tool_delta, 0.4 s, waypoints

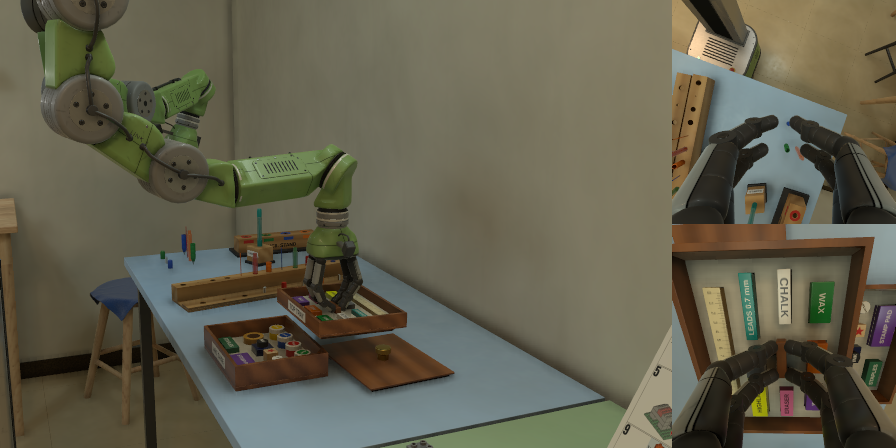R -5 464 1421, 0 100 -1, -92 0 -40, 5, tips 18 -13 146, 18 8 146, -18 8 146, -18 -14 146. L -421 332 1992, -27 95 -16, -66 -6 75, 11, tips 18 13 147, 18 -14 147, -18 -26 147, -18 28 147. Base. Camera 572, 0 21 98, 100 -1 0

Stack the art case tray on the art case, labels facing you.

R482588507506502501495t500527485i500462473m500464474r500540473 L500500500500500500500t500499500i500500500m500500500r500499501 B500500500
